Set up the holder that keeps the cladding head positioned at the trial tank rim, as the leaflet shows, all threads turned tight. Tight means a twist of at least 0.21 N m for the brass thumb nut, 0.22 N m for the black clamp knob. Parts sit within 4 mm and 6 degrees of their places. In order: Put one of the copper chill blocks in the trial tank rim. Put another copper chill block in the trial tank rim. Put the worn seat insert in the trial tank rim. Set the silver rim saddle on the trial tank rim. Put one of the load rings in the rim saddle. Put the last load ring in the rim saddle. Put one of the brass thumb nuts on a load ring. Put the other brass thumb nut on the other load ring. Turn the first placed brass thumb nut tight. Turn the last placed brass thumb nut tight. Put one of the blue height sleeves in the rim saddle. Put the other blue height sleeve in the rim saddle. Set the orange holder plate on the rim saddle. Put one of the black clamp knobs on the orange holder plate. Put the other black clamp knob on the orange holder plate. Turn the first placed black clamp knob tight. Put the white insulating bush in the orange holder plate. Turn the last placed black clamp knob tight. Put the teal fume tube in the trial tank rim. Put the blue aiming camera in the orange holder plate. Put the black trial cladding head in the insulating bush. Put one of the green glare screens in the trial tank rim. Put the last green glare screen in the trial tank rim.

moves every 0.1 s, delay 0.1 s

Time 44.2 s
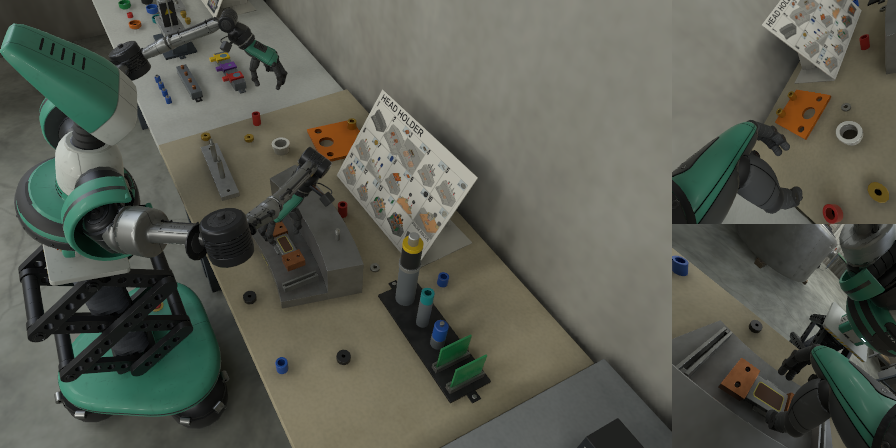C548 R467768490500600501411500454050t515514624i524579625m507580626r490540566l479539560e447709435 L450749629500600500402500518053t515487625i524419626m507419626r490460566l479461559e347728628

R484471523501501501500
R477477531502501501500
R475483535502501501500e501491518
R476489534502501501500e502491521
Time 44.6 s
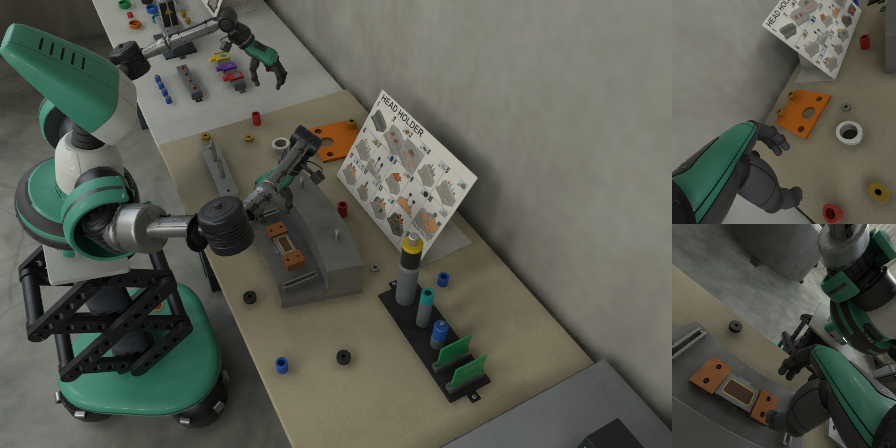C548 R459758501499600502411501455050t515514624i524579625m507580626r490540566l479539560e447705440 L450750629500600500402500518053t515487625i524419626m507419626r490460566l479461559e347728628

R479493530502501502500e502495518
R484496523e501497513
R488498515
R493498509
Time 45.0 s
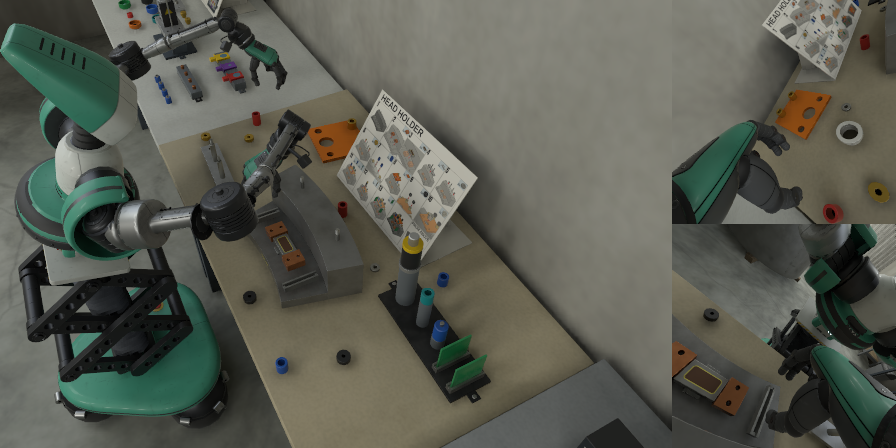C548 R453756511498600504411500455050t515514624i524579625m507580626r490540566l479539560e448703447 L450749629500600500402500518053t515487625i524419626m507419626r490460566l479461559e347728628

R497499504501500500500
hold
hold
hold
